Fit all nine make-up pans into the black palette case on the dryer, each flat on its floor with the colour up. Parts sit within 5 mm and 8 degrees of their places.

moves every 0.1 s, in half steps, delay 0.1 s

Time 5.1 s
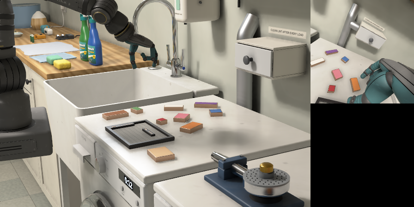C516 R490578644500597524599498511031t512509605i513569605m505536562e390513634

R560542574477460493500
R560542574476460491500
R559544572475460489500
R558544575476460487500
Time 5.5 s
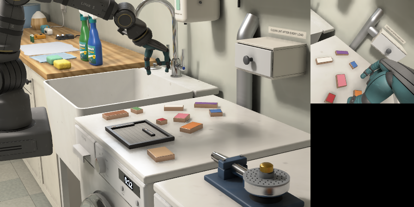C516 R501586656499600509593498536031t512509605i513569605m505536562e405516624

R558546575476458487500
R557546573477458486500
R556546571479460485500
R556546571481460483500
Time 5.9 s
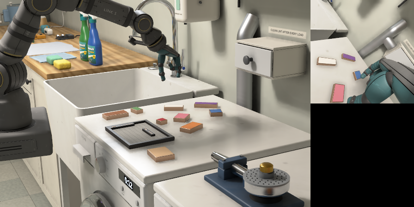C516 R511594669505600495581498558031t512509605i513569605m505536562e420524624

R555544572480460482500
R555546569482460481500
R554546570483460480500
R555546569485460479500
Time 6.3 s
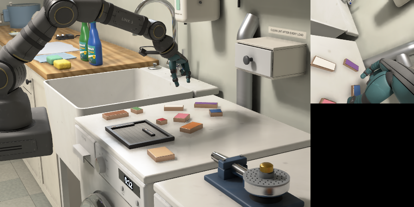C516 R523603682519597485562499578031t512509605i513569605m505536562e435536631

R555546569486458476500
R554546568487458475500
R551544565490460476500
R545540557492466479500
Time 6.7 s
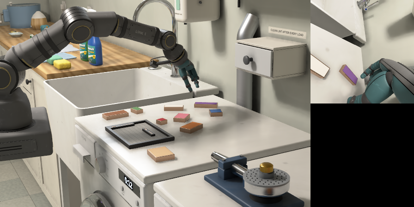C516 R531610693534593484544500590031t512509605i513569605m505536562e442546636

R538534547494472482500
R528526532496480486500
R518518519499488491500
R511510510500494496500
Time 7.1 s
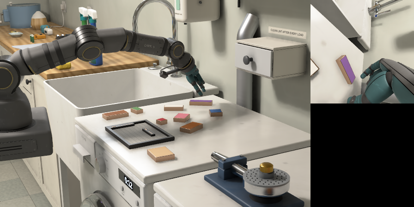C516 R539617703547587487525500597031t512509605i513569605m505536562e447562642

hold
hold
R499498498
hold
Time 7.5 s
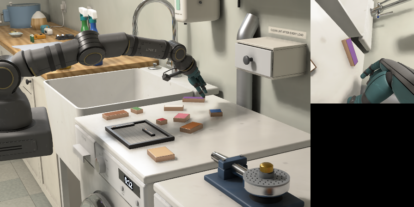C516 R540617704548587488524500597031t512509605i513569605m505536562e448563643

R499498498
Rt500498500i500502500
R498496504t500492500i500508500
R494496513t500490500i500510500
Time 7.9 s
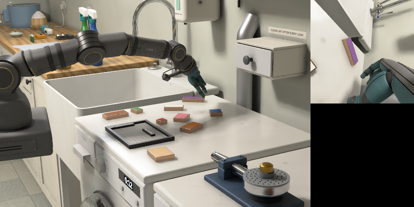C516 R540617704548587488524500597032t512508605i512570605m505536562e448563643

R487498529
R481502546
R472508563
R468514575
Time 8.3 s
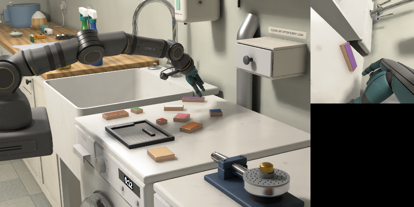C516 R538617709548587488524500597046t512499605i512579605m505536562e447563646

R470518574
R473518568
R479516547
R487512529
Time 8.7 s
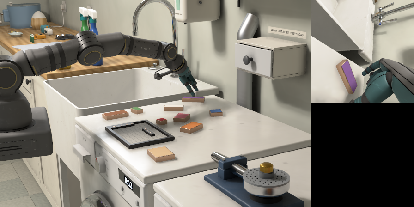C516 R533621722548587488524500597046t512499605i512579605m505536562e445565654

R494508513
hold
hold
hold
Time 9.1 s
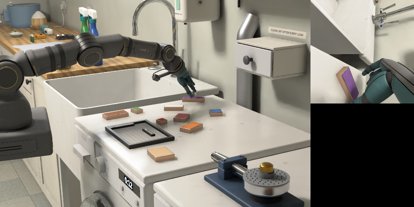C516 R532622725548587488524500597046t512499605i512579605m505536562e444567657

hold
hold
hold
R501496497
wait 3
R499516498t500501500i500496500
R502530499502498499500t500507500i500491500
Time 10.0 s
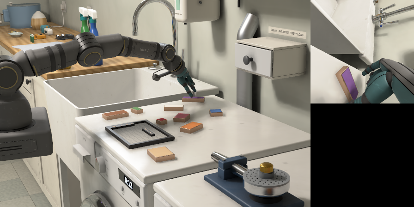C516 R532622724548587488524500597046t512499605i512579605m505536562e444566657

R502532499t500511500i500487500
R502518499t500510500i500487500
R499506498500500500500t500509500i500488500
R499500498t500508500i500488500
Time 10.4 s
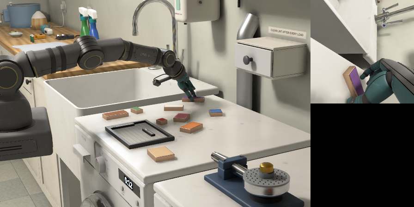C516 R532627725549587489523499597029t513509605i512565605m505536562e445569657

Rt500508500i500495500
Rt500509500i500495500
Rt500500499
Rt501504499i501492499m500500499
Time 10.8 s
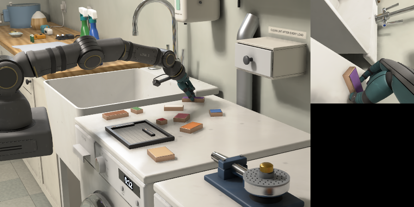C516 R532627724549587489523500597015t512518605i513557605m505536562e445569657

Rt501508498i502488497m500500497
Rt501510498i502488497
R499490498t500511498m500500497
R498480497m500500497
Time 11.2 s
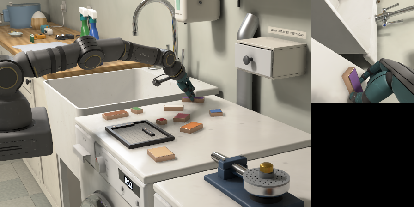C516 R532627724549587489523500597014t513518604i513553605m505536560e445569657

R492468484500498500500t501511498
R482464466500492500500m500500497
R467468436500486500500
R449476411500480500500
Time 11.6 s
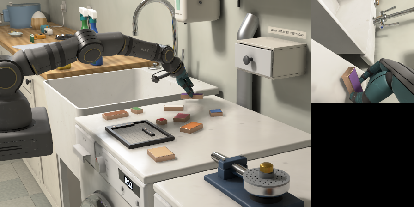C516 R530622721549586490521500598014t513518604i513553605m505537556e445563653

R437484391500476500500m500500498e494424361
R431488380501472502500e487446349
R429490377501472502500e478466346
R429492377501470502500m500501499
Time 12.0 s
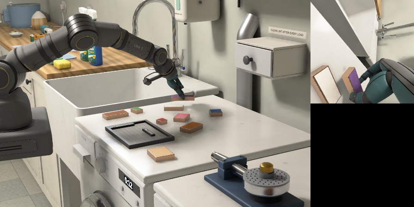C516 R520619703550586497507500600014t513518604i513553605m505537554e444550632

R429494377500470500500
R429494377500470500500
R429494377500472500500
R429496377501472502500
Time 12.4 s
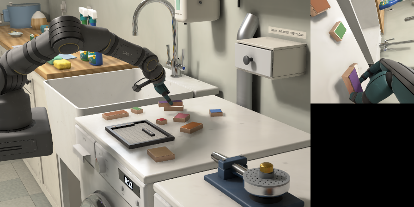C516 R507618682551586505490500599014t513518604i513553605m505537553e438548606

R431498376501472502500
R432502378501470502500
R434504378500472500500
R435506383500472500500
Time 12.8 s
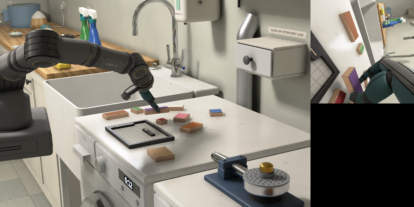C516 R495619661549586514473500596014t513518604i513553605m505537553e425553585

R443508397501476502500
R453510414499480503500
R469512440499486503500
R479512461498490501500
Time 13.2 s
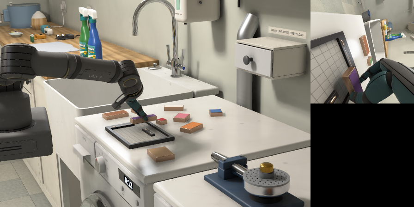C516 R485620645546586520460500592014t513518604i513553605m505537553e412559574

hold
R498504492500498500500
hold
hold
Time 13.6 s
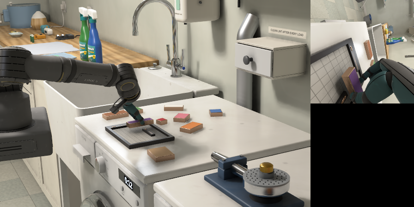C516 R483621641545586522457500590014t513518604i513553605m505537553e409561572

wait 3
R501500502
hold
Rt502511498i501490497m500500499
hold
hold
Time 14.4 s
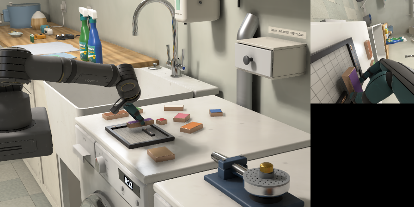C516 R483621641545586522457500590014t513518604i513553605m505538553e409561572

R501500502501500502500
R499502503
R499502505504500502500
R497502507504502502500
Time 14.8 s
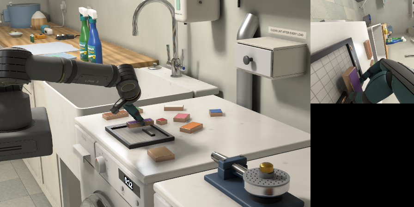C516 R483622641545587522457499590014t514518604i513553605m505537552e409561572

R497504507504502502500
R498508504
R499510503
R500512500
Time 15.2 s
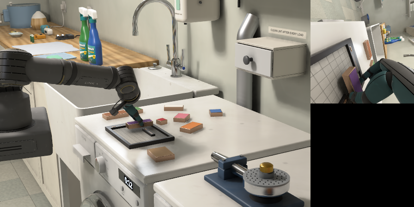C516 R482623642544587523458497591014t514518604i513553605m505537552e409563572

R502510499
R503506498
R504502500
hold
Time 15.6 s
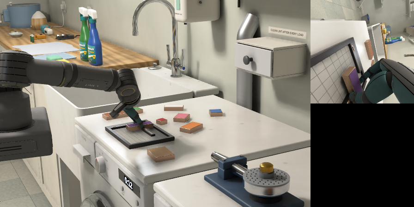C516 R483624642544587523458497591014t514518604i513553605m505537552e409563572

hold
hold
Rt500509498i501492498
R501502502t500503499i500497499
Rt500499500i500501500
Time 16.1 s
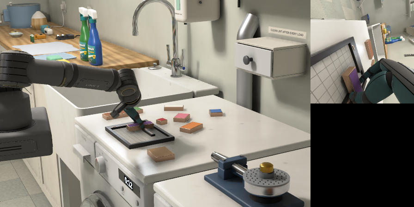C516 R483624642544587523458497591015t514518604i513553605m505537552e410563572

R501500502t500499500i500501500
R502492499t500498500i500502500
R505480501t500497500i500502500
R518468510502502499500t500494500i500507500m500500502
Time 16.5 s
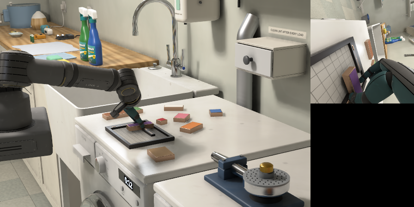C516 R483623642544587523458497591018t514516604i513556605m505537552e410563572

R536462521501506497500t500490500i500513500m500500505
R566468537501512497500t499486500i500517500m500498506
R592478552501518495500t499484500i500519500m500499506
R610488563501520495500t500484499i500516500m500500505
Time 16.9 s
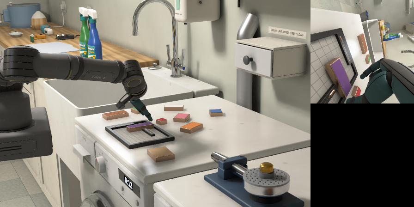C516 R490618646546586522462497593037t513504605i513571606m505536558e413561574

R614494567500522493500i500512499
R617498568500522493500t500496500
R617502568499522491500m500500501
R617504568499522491500
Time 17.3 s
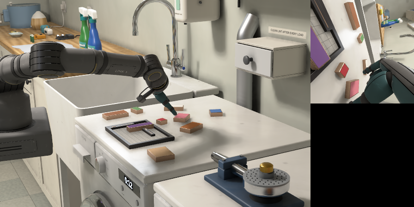C516 R510617657551584516474498596057t513492604i512586605m505537562e428561585

R617506568499524491500
R617510568499524491500
R613512565499522491500
R605514559499520491500
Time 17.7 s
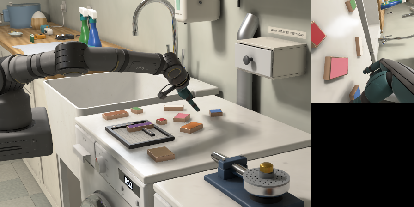C516 R531618669556582509487499599056t513492604i513586605m505536562e441563600

R591518551499518494500
R565520535500514496500
R541518522
R520512509
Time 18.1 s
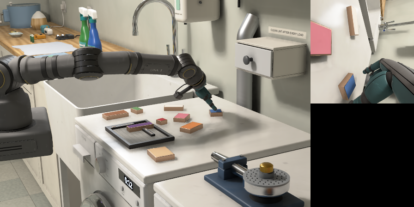C516 R545621677559580503496499600056t513492604i513586605m505536562e449571619

R509506504499502498500
R503502501
hold
hold
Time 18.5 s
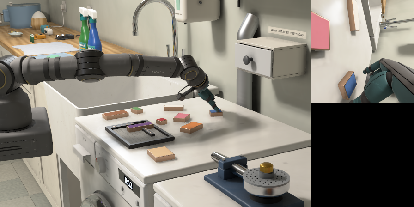C516 R547622678560580502497500600056t513492604i513586605m505536562e450573623

hold
hold
R499498498
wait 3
R497514499t500507500i500494500
R497528499t500513500i500489500
R499530498t500513500i500488500
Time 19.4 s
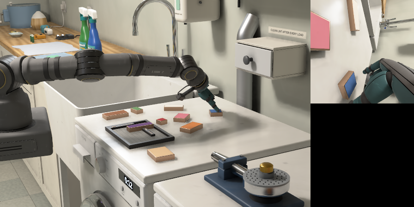C516 R547623678560580502497500600054t513494604i513584605m505536562e450573623

Rt500511500i500489500
R500506500t500512500i500487500
Rt500503500i500498500
Rt500507500i500495500m500500499
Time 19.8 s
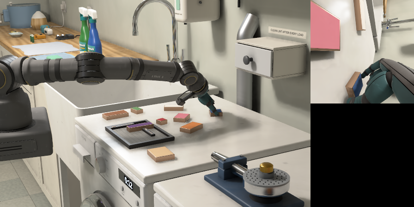C516 R547627678560580502497500600030t513509605i513568605m505536562e450575623

Rt500502500i500496500m500500501
Rt500503500
Rt500501500i500498500m500500501
Rt501505499i501495499m500500499
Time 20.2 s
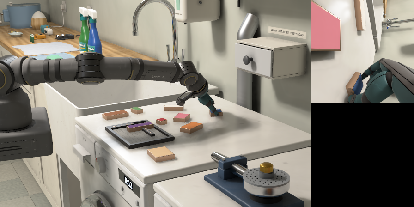C516 R547627678560580502497500600025t513513605i512564606m505536563e450575623

R500496500t501510499i501491499m500500497
R500490500t501511498i501490498
R499480498499502498500t500512498i501489498m500500497
R488470496499506498500i501488498m500500497
R476462491500514500500e486448457
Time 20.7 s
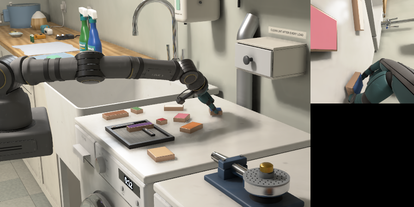C516 R547625678560580501498500600023t513514604i513563605m505536559e450574622

R453466484500524500500m500500497
R436474478500534500500
R418484472500540500500
R409492468501544502500m500500498
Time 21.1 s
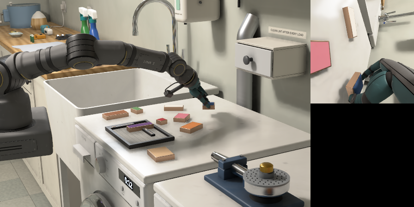C516 R537619674560579490516500599023t513515604i513563605m505537556e444554614

R405496466499546503500
R409496464499548503500
R412490462501550502500m500501498
R415486462502552499500
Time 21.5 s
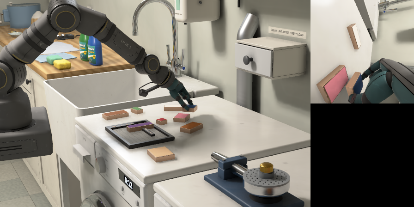C516 R521619668554580474542501591023t513515604i513563605m505537554e430531632

R416486464502552499500
R416490464500550500500
R414494465498548501500
R412498466498548501500
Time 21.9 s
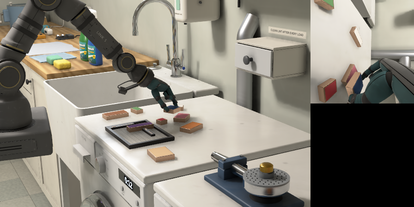C516 R505618661545580460567499574023t513515604i513563605m505538553e414523650

R413502468498548501500
R417504470498546501500
R428506473497540502500
R441508479497534499500
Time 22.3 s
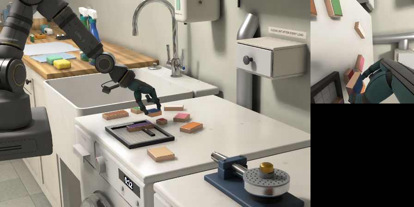C516 R490618654532580450585500553023t513515604i513563605m505538553e399523664

R460510487497524499500
R474510492497514499500
R488506496498506501500
R495504496
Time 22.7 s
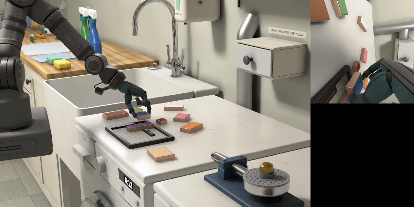C516 R485619653526580446590499543023t513515604i513563605m505538553e393527671

hold
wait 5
R502502499
hold
hold
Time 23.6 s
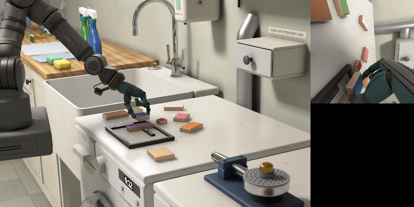C516 R484620652526580445590500543023t513515604i513563605m505538553e392528672

hold
R502500499500502500500
R500504500502502499500
R500506500
R500510500
